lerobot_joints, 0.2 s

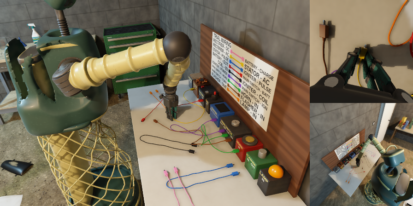R joints 111 22 42 121 -93 -47 -26, 566 -47 18, 0 0 -100, 89 46 0, 21. Torso joints 704. Base. Camera 355 -1246 850, 8 86 -51, 99 -14 -9
{"j1.pos": 110.6, "j2.pos": 22.4, "j3.pos": 42.3, "j4.pos": 121.0, "j5.pos": -92.5, "j6.pos": -46.9, "j7.pos": -26.3, "grip.pos": 19, "t1.pos": 704.4, "forward.pos": 0.0, "left.pos": 0.0, "turn_left.pos": 0.0}

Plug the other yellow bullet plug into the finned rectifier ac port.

{"j1.pos": 110.5, "j2.pos": 22.4, "j3.pos": 42.4, "j4.pos": 121.0, "j5.pos": -92.5, "j6.pos": -46.8, "j7.pos": -26.3, "grip.pos": 0, "t1.pos": 704.4, "forward.pos": 0.0, "left.pos": 0.0, "turn_left.pos": 0.0}
